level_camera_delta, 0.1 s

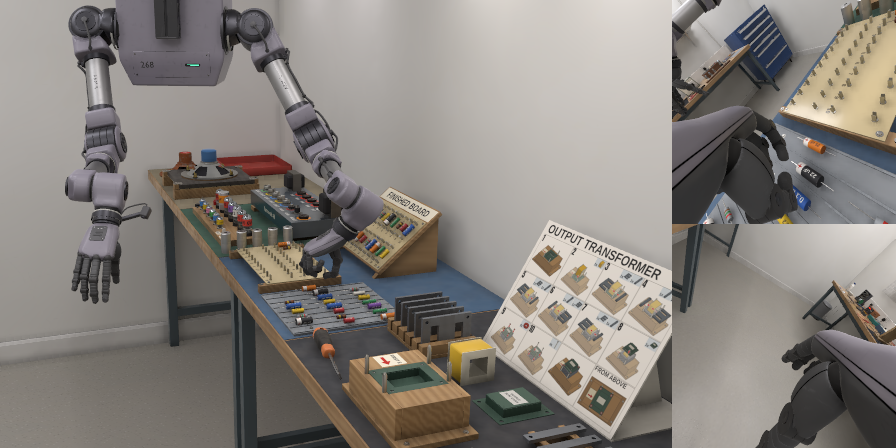R -492 615 1684, -1 100 0, -3 0 -100, 96, tips 15 -12 123, 26 105 124, 5 106 125, -16 106 122, -40 102 103. L -33 661 1881, -1 100 2, 99 1 -13, 4, tips 15 -33 108, 22 -61 109, 5 -43 74, -11 -40 66, -27 -38 60. Base. Camera 1516, 0 27 96, 100 -1 0

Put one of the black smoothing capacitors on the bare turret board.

R500500500500500500500 L502504490499509499501t500500500i500500500m500499499r500500500l500500500 B500500500
